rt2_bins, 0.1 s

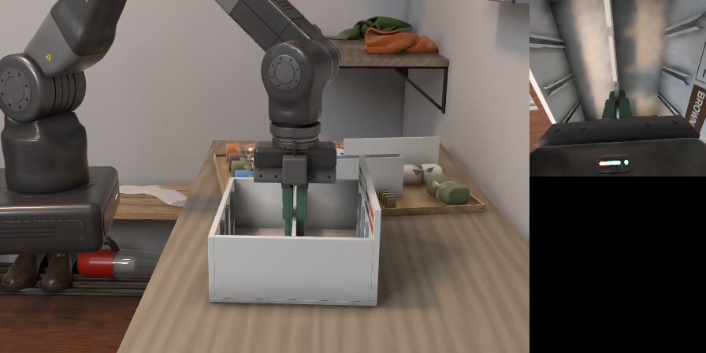R 473 -326 68, 0 0 -100, 99 -13 0, 4. Base. Camera 363 -1267 419, 7 96 -28, 100 -7 0

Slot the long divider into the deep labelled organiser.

0 128 128 128 128 128 128 198 128 128 128
